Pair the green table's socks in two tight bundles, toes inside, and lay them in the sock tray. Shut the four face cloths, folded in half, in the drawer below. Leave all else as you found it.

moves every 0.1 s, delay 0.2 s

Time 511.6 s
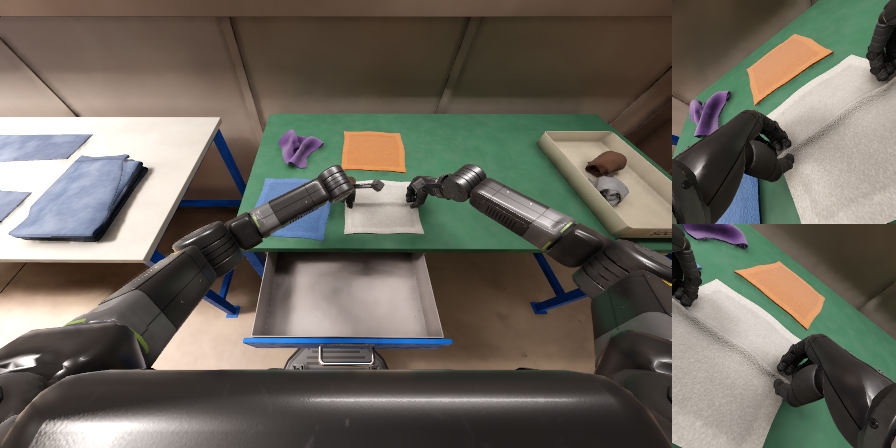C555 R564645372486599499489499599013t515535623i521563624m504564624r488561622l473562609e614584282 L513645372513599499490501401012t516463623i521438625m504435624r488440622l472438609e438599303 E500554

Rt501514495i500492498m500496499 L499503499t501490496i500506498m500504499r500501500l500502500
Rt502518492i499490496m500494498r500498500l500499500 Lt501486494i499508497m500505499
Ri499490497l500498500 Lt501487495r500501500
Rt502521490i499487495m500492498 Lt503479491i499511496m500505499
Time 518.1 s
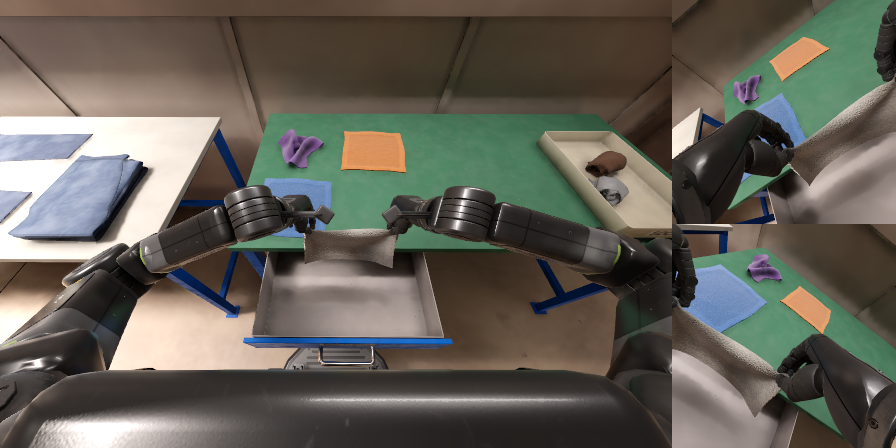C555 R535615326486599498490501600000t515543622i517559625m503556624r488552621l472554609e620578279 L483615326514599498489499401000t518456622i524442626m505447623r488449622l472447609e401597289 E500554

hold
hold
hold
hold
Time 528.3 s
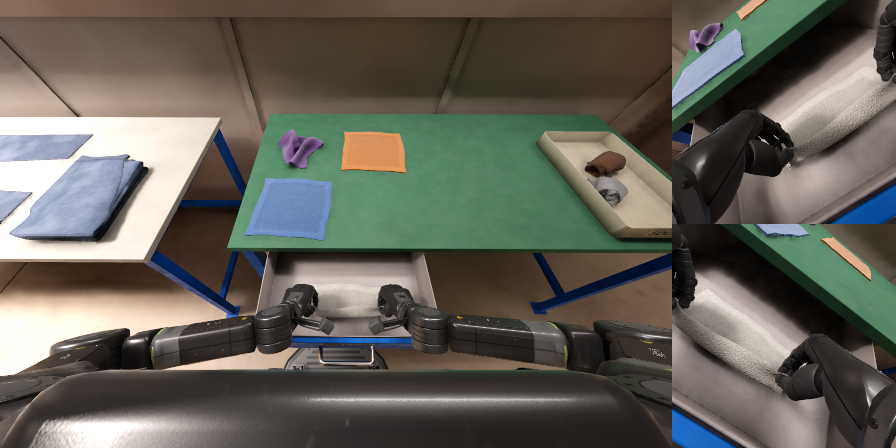C555 R534671294486599494491505599000t516544622i516559626m503556625r488550621l473552609e618600257 L482671294514599494489495401000t518456622i524442626m504447624r488450622l472447609e395613258 E500554

hold
R500500499499500500500 L499500499499500500500
R500501497498500500500 L499501497498500500500
R500501496497500500500 L499501495497500500500
R500501495496500500500 L500502495496500500500
R500501495496500500500 L500501495496500500500
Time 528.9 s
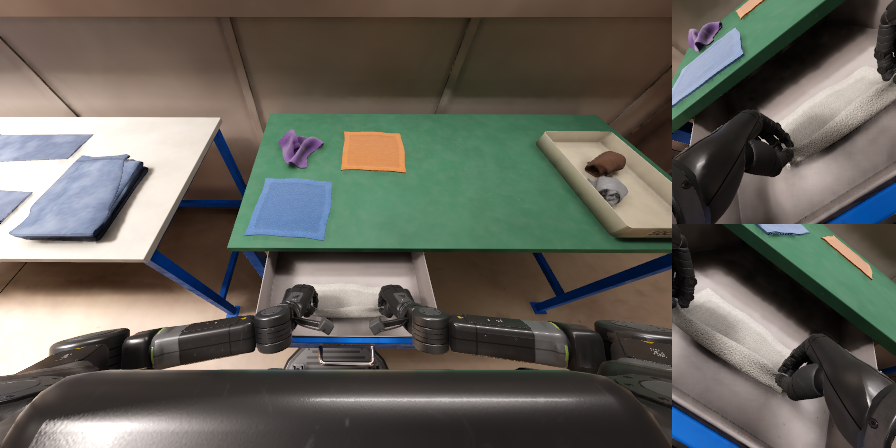C555 R534671293486599493491506599000t516544622i516559626m503556625r488550621l473552609e618600257 L482671294514599493489494401000t518456622i524442626m504447624r488450622l472447609e395613258 E500554

R500501495496500500500 L500502495496500500500
R500501495496500499500 L500501495496500500500
R500501496496499499500 L500501496496500500500
hold
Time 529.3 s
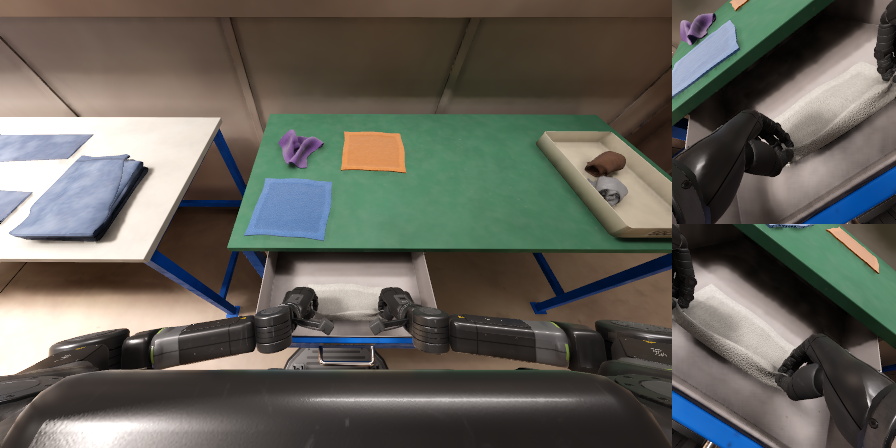C555 R534672291486598488491511599000t516544622i516559626m503556625r488550621l473552609e618599257 L482672292514598488489489401000t518456622i524442626m504447624r488450622l472447609e395613257 E500554

R500500500499500500500
hold
hold
Rt503527485m501491496 Li496520492r500499500
Rt502517492i504485494m501497498r499506501l499505501 Lt500484492i496512495m500500499r500494500l499495501
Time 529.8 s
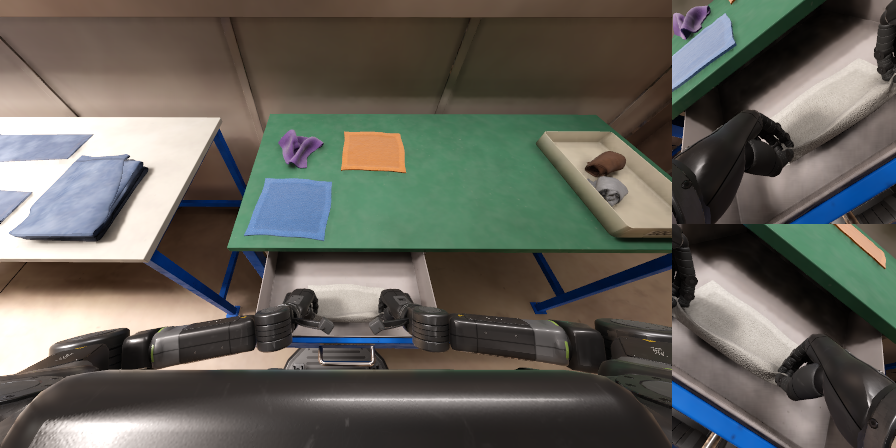C555 R534672290486598485490514599000t516544622i516559626m503556625r488550621l473552609e618599258 L482672290514598485489486402000t518456622i524442626m504447624r488450622l472447609e395613258 E500554

Rt500495500i505501499m500508500r500511501l499511501 Lt498505500i497498499m500489501r500487501l499489501
Rt498479502i503512499m501513500r500521500l500519500 Lt497521502i499487500m500487501r500484500l500481500
Rt497476502i502513500m500515501r500516500l501516499 Lt498525503i499486500m500485502r500484500l501487499
Ri501512500r500511500 Lt499519502i499488500m500488501l501493499
Rt499493500i500504500l500505500 Lt500507500i499496499m500493500l501495499
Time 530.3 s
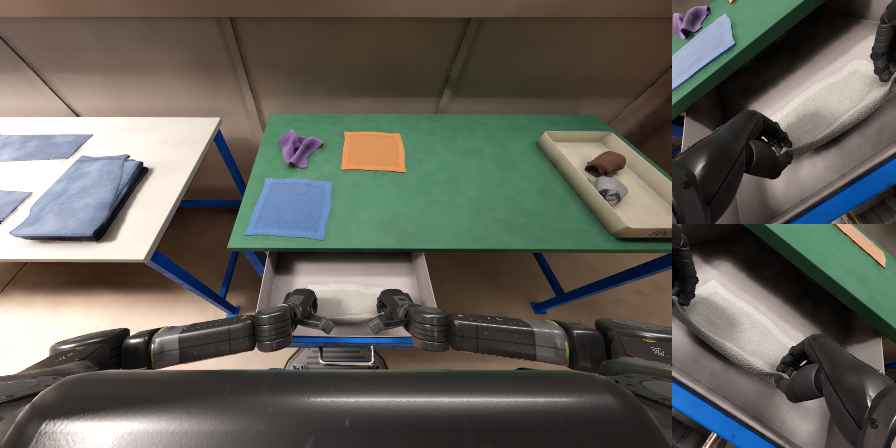C555 R534672290486598485490514599009t517538623i520562625m504562625r488562622l472564610e618599258 L482672290514598485489486402009t516462623i522438625m504438624r487438622l471436610e395613258 E500554

Rt500499500 Lt500501500i500499500m500498500
Lt500499500i500501500l500497500
hold
hold
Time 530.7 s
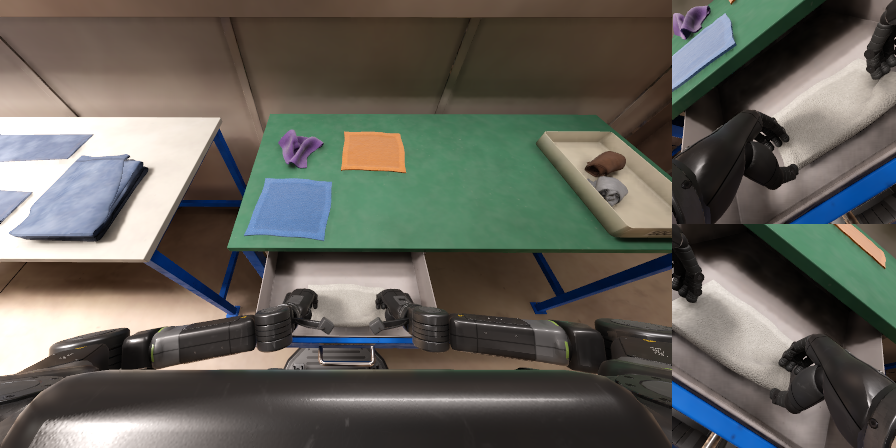C555 R534672290486598485490514599037t515521624i521573625m504572625r488573622l472575609e618599258 L482672290514598485489486402037t515479624i521427625m504427625r487428622l473426609e395613258 E500554

hold
R499491501 L499492501
R499482501 L499482501e497496506
R500470502501500500500 L499470502e496494509
R499463504502500501500 L499463503501500500500e496493510
R497458508503500501500 L497458507503500500500e496493511
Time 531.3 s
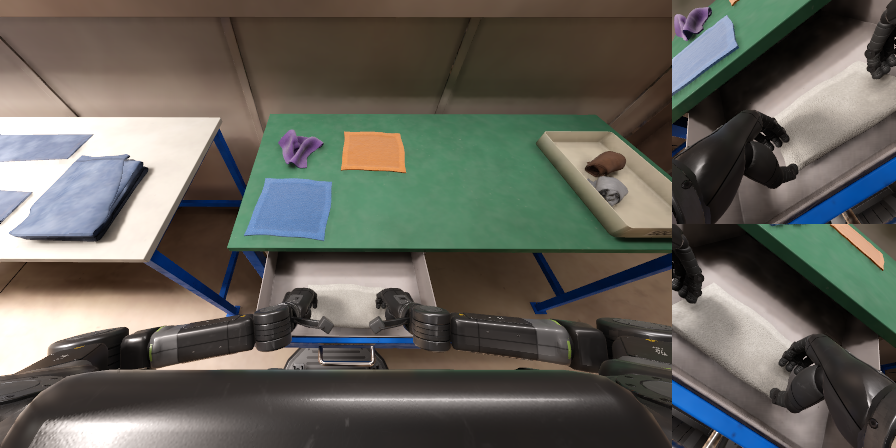C555 R534669290486598485490514599036t515521624i521572625m504572625r488573622l472575610e619599258 L482669290514598485489486402036t515479624i521428625m504428625r487428622l472425609e395612258 E500554

R496457512503500500500 L496457512504500500500e496492513
R493458518504500500500 L494459518504500500500
R491459522505500500500 L492460522504500500500
R489464525505500500500 L490464525505500500500
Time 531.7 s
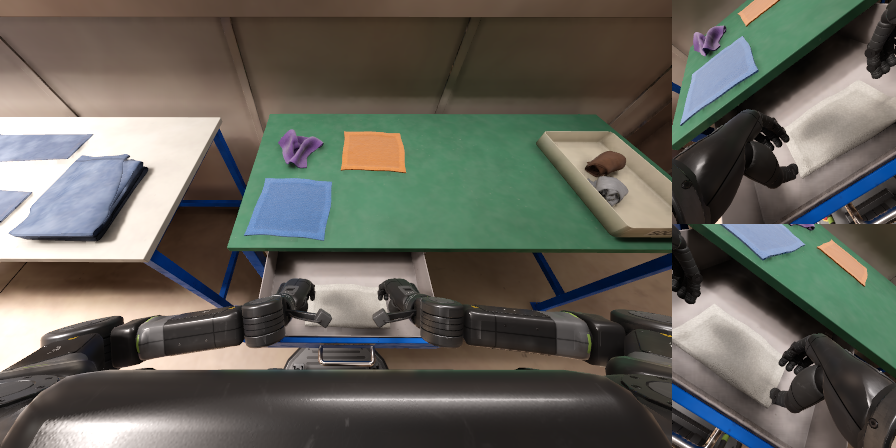C555 R533655292486598488490511599036t515521624i521572625m504572625r488573622l472575610e621595260 L481654293514598488489489401036t515479624i521428625m504428625r487428622l472425609e393610263 E500554

R489467526504499499500e490497525 L488466527505500500500
R487471527503500500500e487497528 L487471527
R486474527502500500500 L486474527502500500500
R483476528502500500500 L484477528
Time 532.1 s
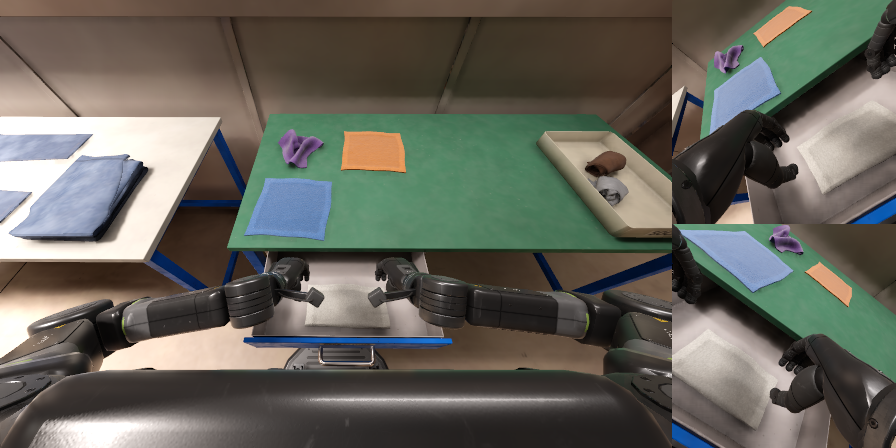C555 R530640301486599494490504599036t515521624i521572625m504572625r488573622l472575610e618594268 L478641301514599494489496401036t515479624i521428625m504428625r487428622l472425609e391605268 E500554

R481477529 L481477529501500500500
R478479531 L478479532501500500500
R476481533501500500500 L475481533e482473502
R473484534 L473484534502500500500e482473500
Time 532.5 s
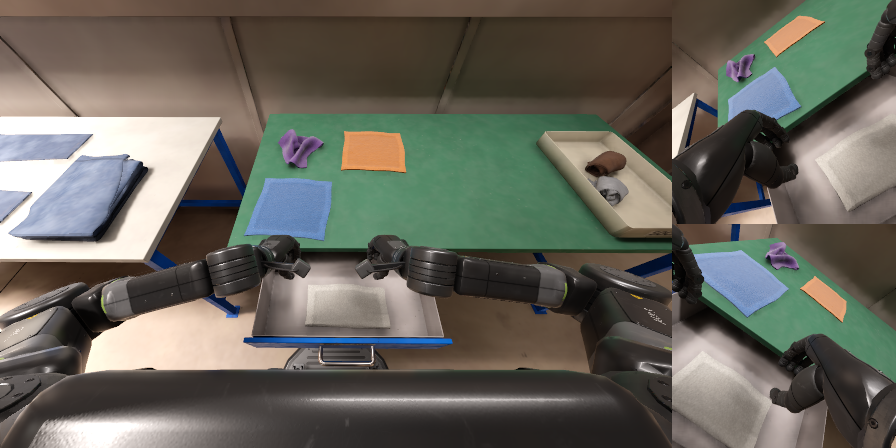C555 R524631312486599497490502599036t515521624i521572625m504572625r488573622l472575610e611593278 L472631312514599496489497401036t515479624i521428625m504428625r487428622l472425609e386597272 E500554

R472486535502500500500 L472485534
R476490529 L476490529
R482492523 L482493523501500500500
R490496512 L490496513
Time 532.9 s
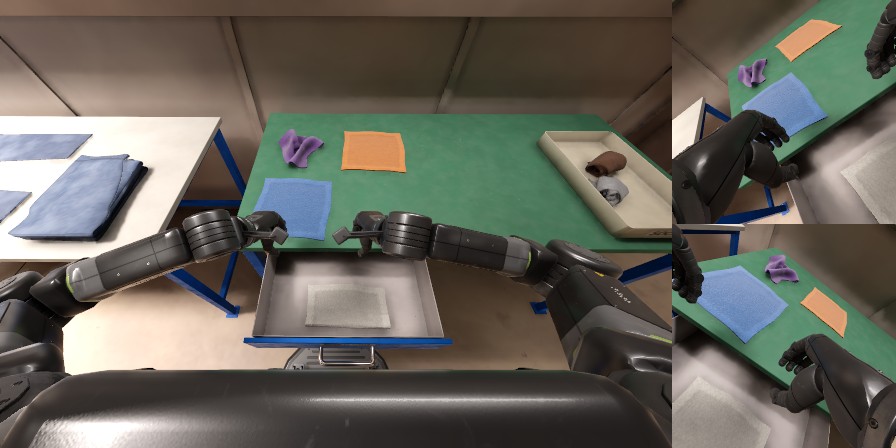C555 R514625324486599498490501599036t515521624i521572625m504572625r488573622l472575610e601594290 L463625325514599498489499401036t515479624i521428625m504428625r487428622l472425609e380587272 E500554

R497498504
hold
hold
hold
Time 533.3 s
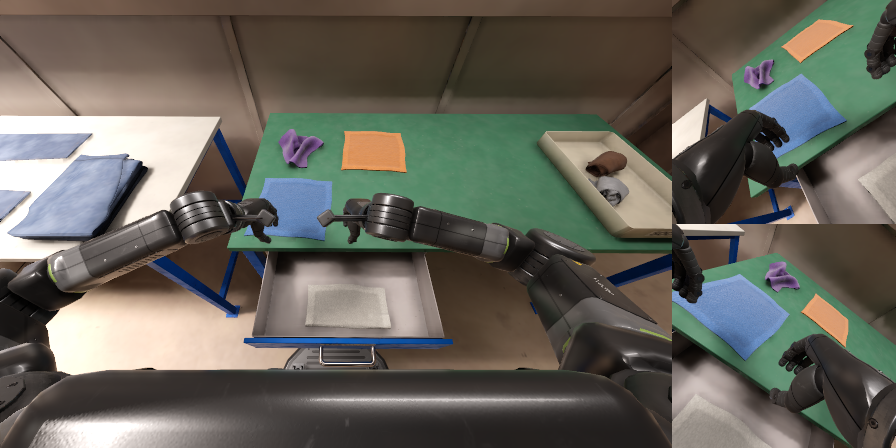C555 R509623330486599498490500599036t515521624i521572625m504572625r488573622l472575610e595593294 L458623331514599498489500401036t515479624i521428625m504428625r487428622l472425609e378584271 E500554

hold
hold
R501500499 L502499498
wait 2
R501499499
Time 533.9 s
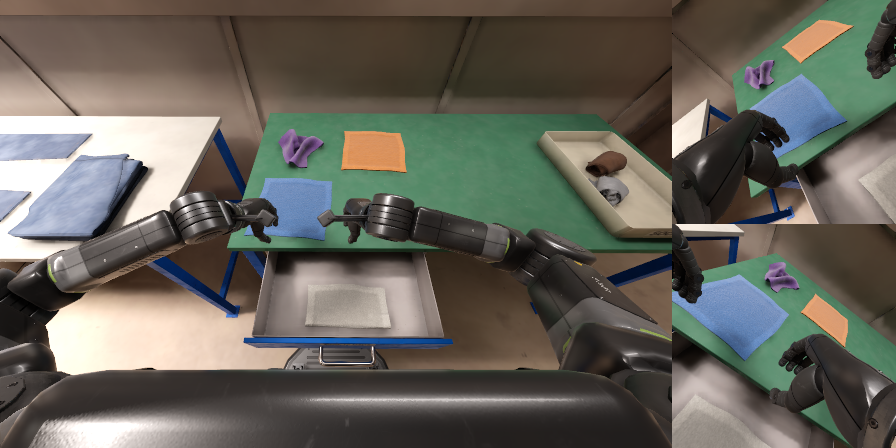C555 R510623330486599499490500600036t515521624i521572625m504572625r488573622l472575610e596593294 L458623331514599498489500401036t515479624i521428625m504428625r487428622l472425609e378584271 E500554

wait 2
R497499508e496496504 L497499510
R492500518500501500500e491495509 L492500522500501500500
R486501531500502500500 L486501536500502500500
R483503539500502500500 L482503544500502500500
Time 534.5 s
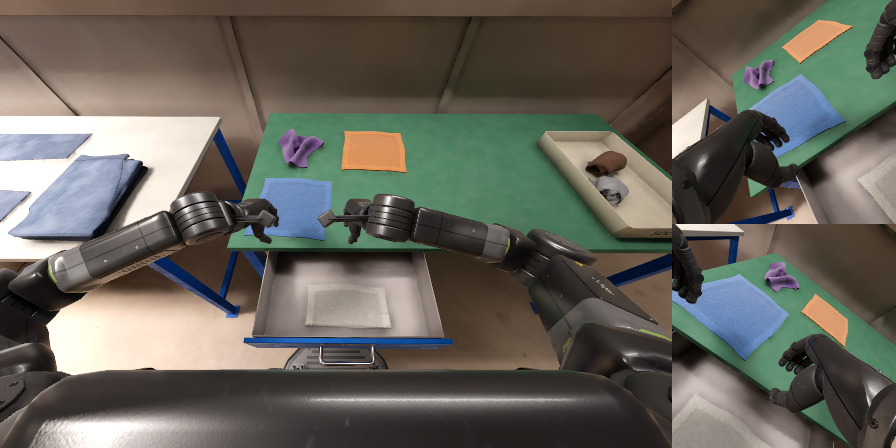C555 R509623331486599499490500600036t515521624i521572625m504572625r488573622l472575610e595593294 L458623331514599498489500401036t515479624i521428625m504428625r487428622l472425609e378584271 E500554

R482503542501502500500 L481504547500502500500
R482505539501502500500 L482505545500502500500
R484507535501503500500 L484507541501502500500
R485508533 L484508538501502500500
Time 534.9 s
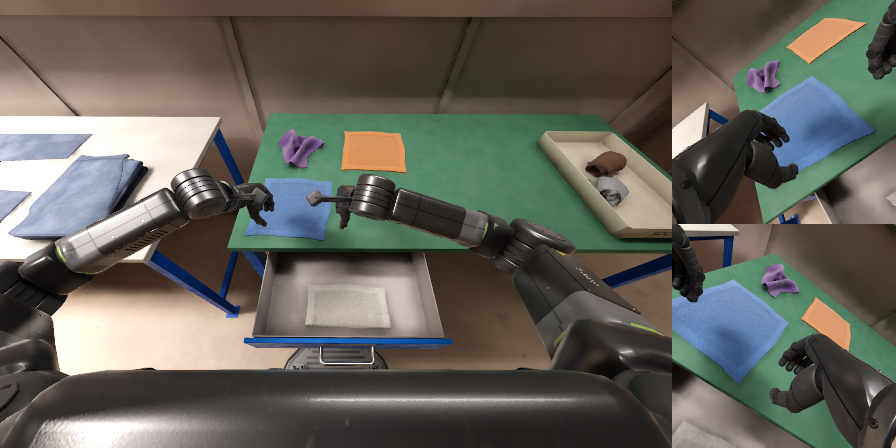C555 R504624344486599499492500600036t515521624i521572625m504572625r488573622l472575610e588592299 L452625347514599497486499401036t515479624i521428625m504428625r487428622l472425609e380583274 E500554

R486510531501503501500e478497509 L485510534501502500500
R487511528 L486510530501502500500
R488513525500502500500 L488512527501502500500
R488514522500502500500 L489514524501502500500
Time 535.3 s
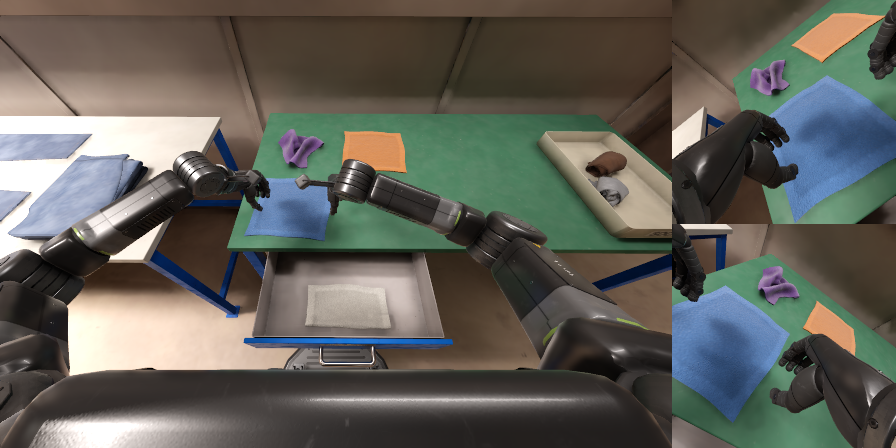C555 R497628358486599499496500600036t515521624i521572625m504572625r488573622l472575610e578592303 L445628362514599497483499401036t515479624i521428625m504428625r487428622l472425609e383584279 E500554

R489520520 L490521521
R491525517 L491526517
R494527512501501500500 L493527512
R496523507 L496523508
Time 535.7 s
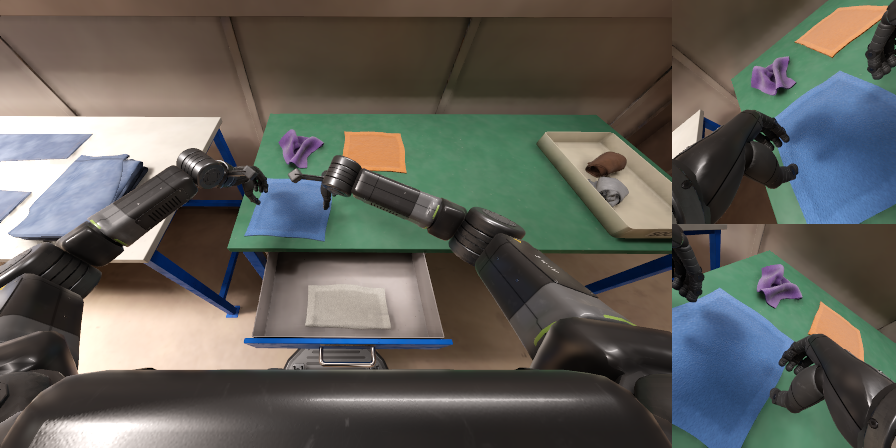C555 R492634367486599499498501600036t515521624i521572625m504572625r488573622l472575610e570592305 L441634372514599497481500402036t515479624i521428625m504428625r487428622l472425609e387586283 E500554

R498514503 L498513503
hold
hold
R502499499
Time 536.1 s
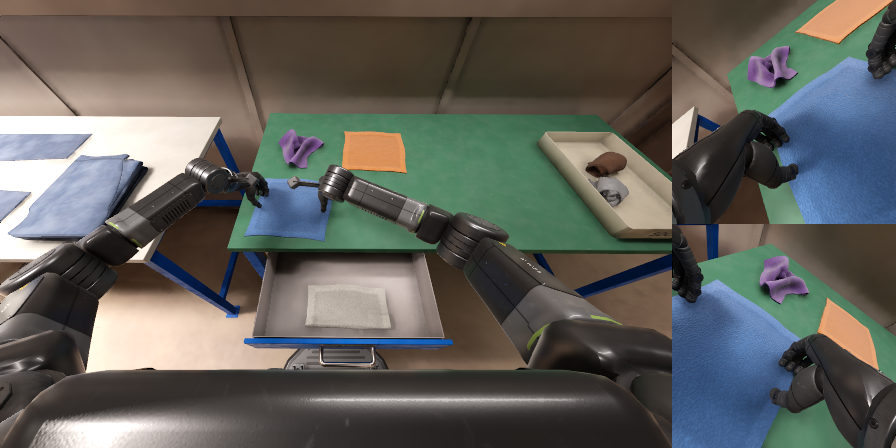C555 R490643371487599499499500600036t515521624i521572625m504572625r488573622l472575610e566595304 L438644376514599497481500402036t515479624i521428625m504428625r487428622l472425609e390589284 E500554

L501499499
hold
hold
R501498499
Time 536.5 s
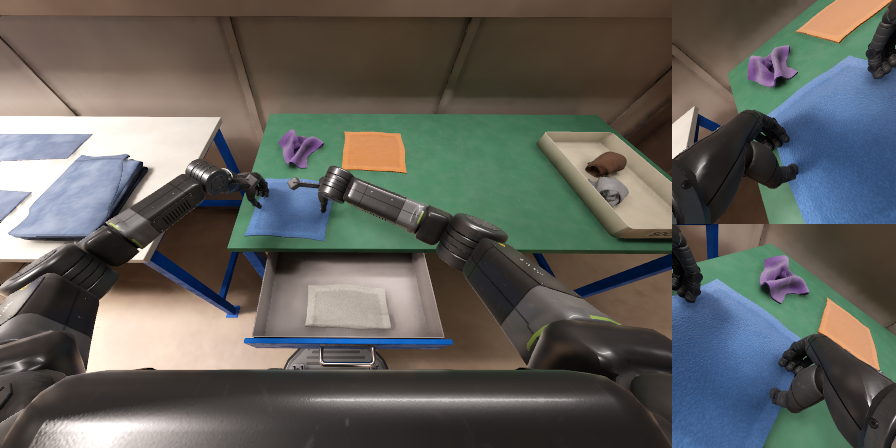C555 R490644371486599500499500600036t515521624i521572625m504572625r488573622l472575610e566595304 L438644376514599498481500402036t515479624i521428625m504428625r487428622l472425609e390589284 E500554

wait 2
R501499499 L501499499
R501500499 L501500499
R501502499 L501501499
R500502499 L501502499
R500502499 L501502499
R500502499
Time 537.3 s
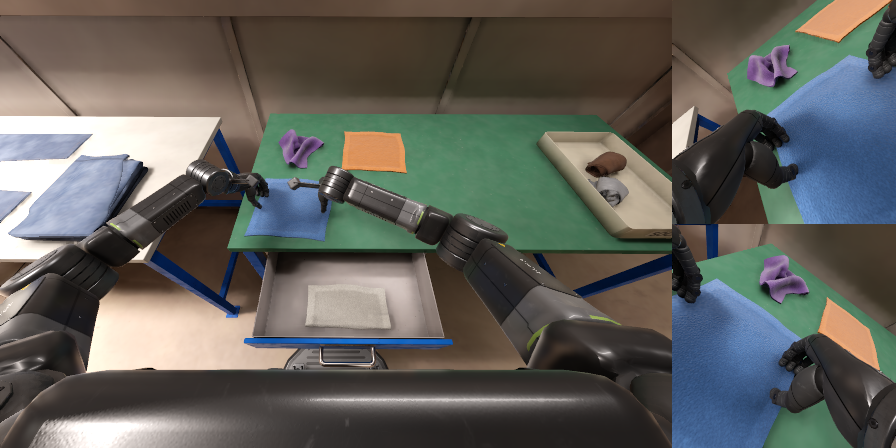C555 R491644371486599500499500600036t515521624i521572625m504572625r488573622l472575610e566595304 L438644376514599498481500402036t515479624i521428625m504428625r487428622l472425609e390589284 E500554

hold
R500502499 L501502499
hold
Lm500499500
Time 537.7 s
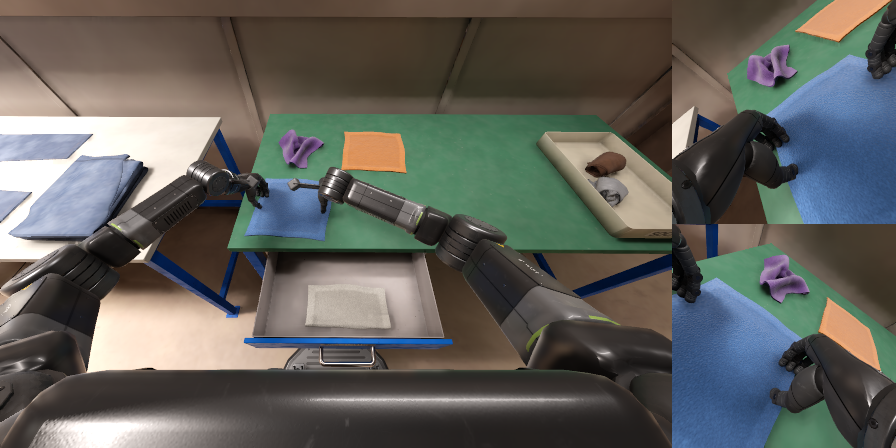C555 R490645371486599500499499600036t515521624i521572625m504572625r488573622l472575610e565595304 L438645376514599498481501402036t515479624i521428625m504428625r487428622l472425609e390589284 E500554

Rm501501501
Rt500501500m501502501r500500499
Lm500499501
Rm500502501
hold
Rt500502500i500498500m500500501r500498501l500498500 Lt500498500i500501500m500501501r500501500l500502500
Rt500505499r500494501l500494500 Lt500494499i500502500m500501500r500505500l500506500
Rt501510498i500496499m500498499 Lt501489498i500504500m500502500
Rt501513497i500495499m500497499 Lt501487497i500506499m500503499r500504500
R501502498t501511498i500495499m500497500r500498500l500498500 Lt501489498i500506499m500503500r500503500l500502500
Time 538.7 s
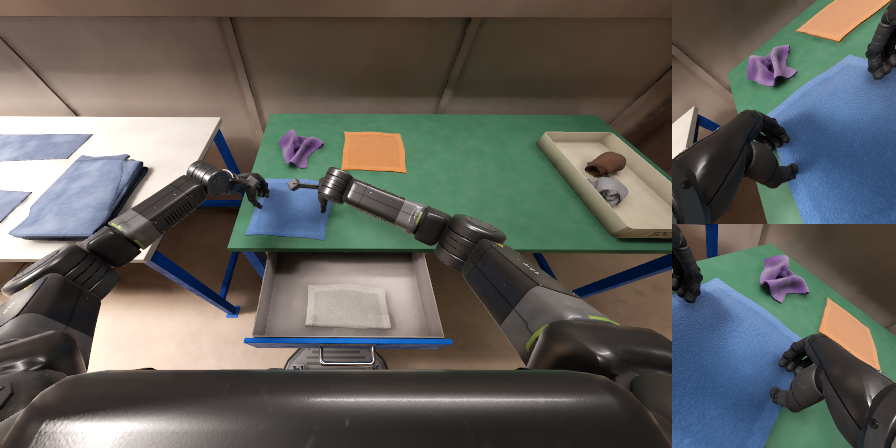C555 R490645372487599500499499600033t515523624i521571625m504571625r488571622l472572610e565595304 L438645376514599498481501402033t515477624i521429625m504429625r487429622l472428609e390590284 E500554

Rt500510498i500494499m500497500r500498500 L501501498t500492499i500505499m500503500l500502500
Rt500509498i500494499m500496500r500497500l500497500 L501501498t500494499i500504499m500503500r500502500l500503500
R501502498i500495499m500496500r500497500l500497500 Lt500495499i500504499m500504500r500503500l500503500
Ri500496500m500496500r500497500l500496500 Li500504500r500503500l500503500
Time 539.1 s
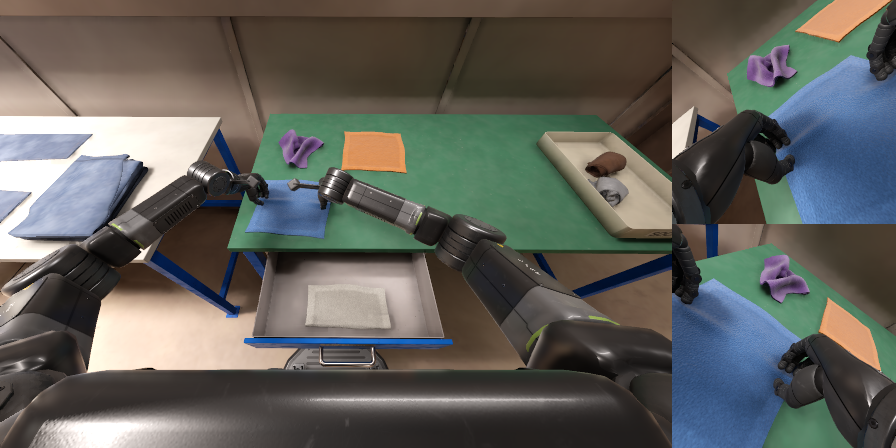C555 R490645371487599500499499600015t516537622i521565624m504567624r488566622l472568610e565595304 L439645376514599498481501402015t516464622i521435624m504432624r487434622l472432609e390590284 E500554

Rt500501500r500497500l500497500 Lm500502500r500503500l500503500
Rt500499501i500499500r500497500l500497500 L501502498t499500500r500503500
R500502498t500497502r500497500 Lt499503501i500501500m500501501l501502500
Rt499495502i500501501m500500501l500498500 Lt499504501i500499500r500502500l501502500
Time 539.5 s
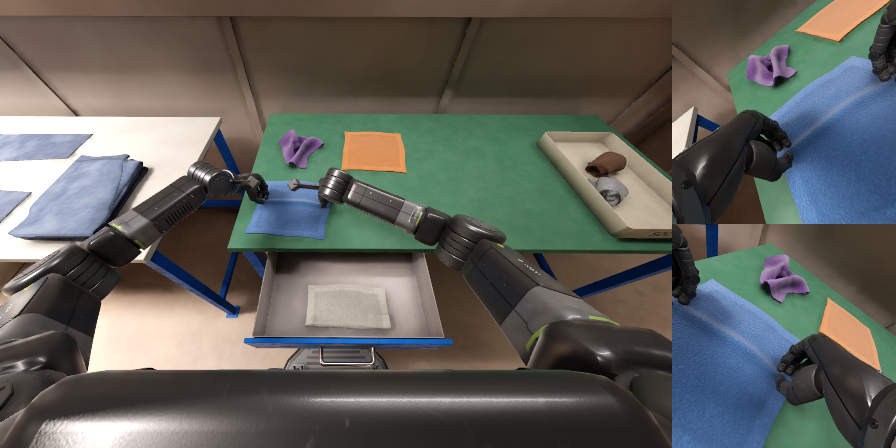C555 R490645371487599501499499600005t516542620i521560624m505563624r488562622l472564610e565595304 L439645376514599498481501402007t516460621i521439624m504436624r487438622l472436609e390590284 E500554

Rt499495502 Lt499505502
Ri500501501r500499500l500498500 Lt500503501l500501500
Rt500497501r500498500 Lt500500501
Rt500499500m500500501l500498500 Lt500497499i500502500
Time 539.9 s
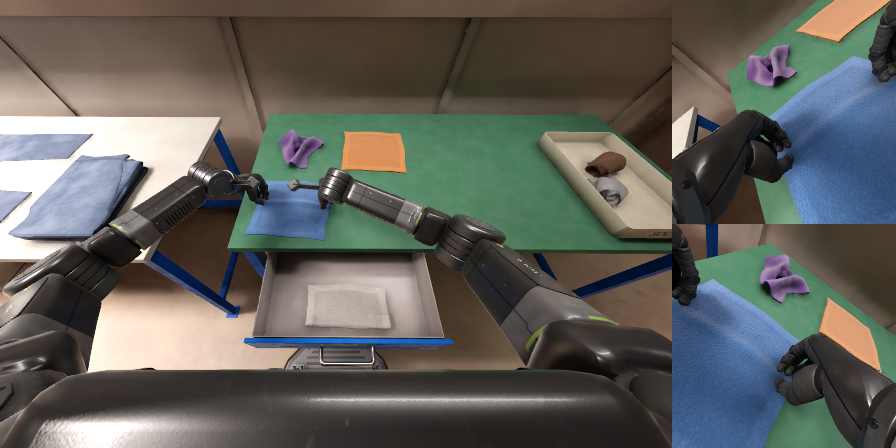C555 R490645371487599501499499600009t516537623i521561625m505562624r488560621l473562610e565595304 L439645376514599498481501402010t516463622i521439624m504437624r488440622l473438609e390590284 E500554

Rt500504499i500498500m500499501 Lt501492497i500505499m500502500r500501500
Rt500506498i500497499m500498500 Lt501486495i499508498m500504499l500501500
Rt501512496i500493498m500497500 Lt502483493i499509497m500505499
Rt502516494i500491497m500495499r500499500 Lt502482492i499511496m500505499
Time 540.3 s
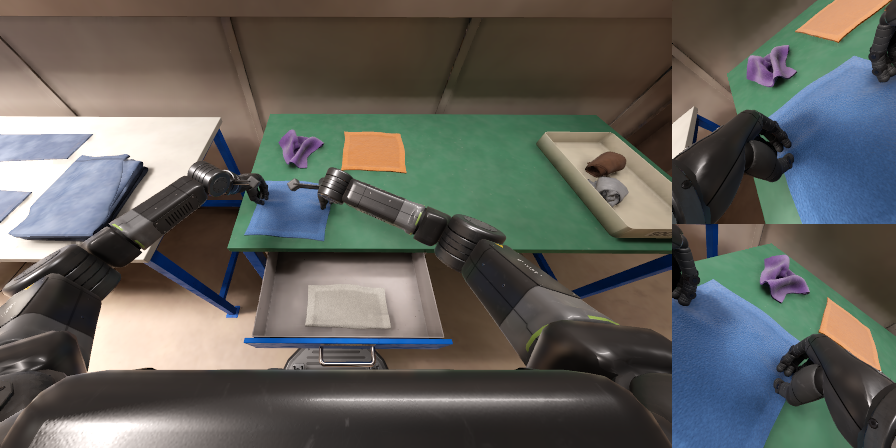C555 R490645372487599501499499600009t516537623i521561625m505561624r488558621l473560610e565595304 L439645376514599498481501402007t516461622i521440624m504438624r488441622l473439609e391590284 E500554

R501502498t502519492i500489496m500494498 Lt503480490i500513495m500506498r500501500l500501500
Rt502521490i499487495m500493498r500498500l500499500 Lt503479490i500514495m500506498r500502500l500502500
Rt502523488i499485494m500493497l500498500 Lt503479489m501507498
Rt503523488m500492497 L500502498499500501500t502478489i499515495r500502500l500502500
